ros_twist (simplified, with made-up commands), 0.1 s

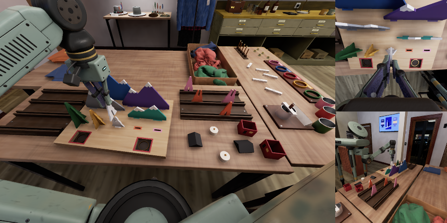R 607 43 1026, 0 0 -100, -50 -86 0, 5. Base. Camera 229 -31 1309, 63 -27 -73, -39 -92 0

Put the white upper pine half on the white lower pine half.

twist: {linear: {x: 0.000, y: 0.000, z: -0.020}, angular: {x: 0.00, y: 0.00, z: -0.09}}
gripper: {position: 0.000}
cmd_vel: {linear: {x: 0.000, y: 0.000}, angular: {z: 0.00}}
